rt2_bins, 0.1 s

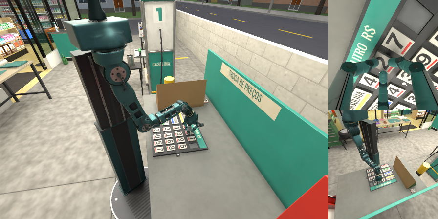R 173 408 33, 0 0 -100, -50 -86 0, 24, tips 0 -20 152, 18 10 152, -18 10 152. Base. Camera 674 -216 819, -63 50 -60, 63 77 -2

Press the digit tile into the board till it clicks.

0 128 128 127 128 128 128 215 128 128 128 128 128 128 128 128 128 128 128 128
